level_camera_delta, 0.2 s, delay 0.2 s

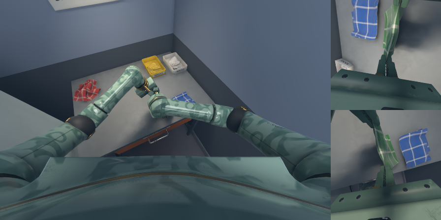R -13 542 306, 5 91 41, 88 -23 41, 3. L -70 544 418, 36 91 18, -82 40 -40, 4. Base. Head 0 60. Camera 1465, 0 87 50, 100 0 0

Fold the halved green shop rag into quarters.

R457543478510498489497 L458544480506500487499 B500500500
